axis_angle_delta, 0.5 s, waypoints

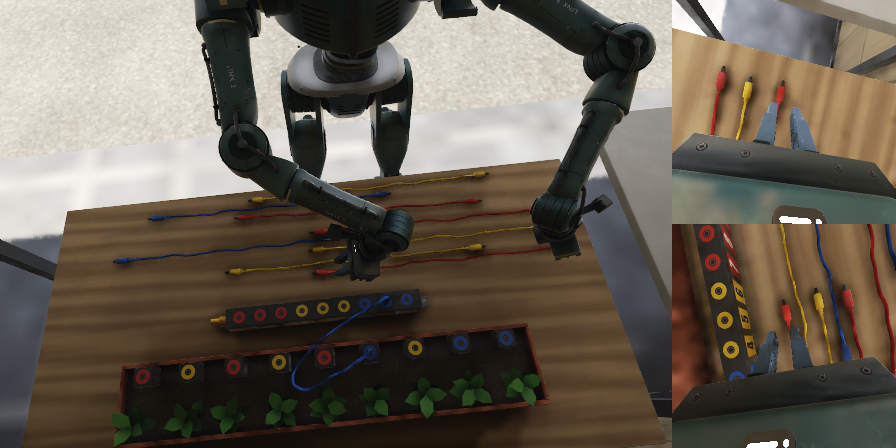R 490 -63 883, 0 -50 -87, -100 1 0, 19. L 483 431 886, -1 49 -87, 100 1 -1, 19. Base. Camera 754 -61 1729, -40 0 -92, 9 100 -4

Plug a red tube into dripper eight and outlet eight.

right position: -0.7 -3.6 -4.5; rotation: -0.19 0.77 0.61 0.4
left position: -0.7 2.8 -4.7; rotation: 0.44 0.19 0.88 1.7
base: 0.0 0.0 0.0
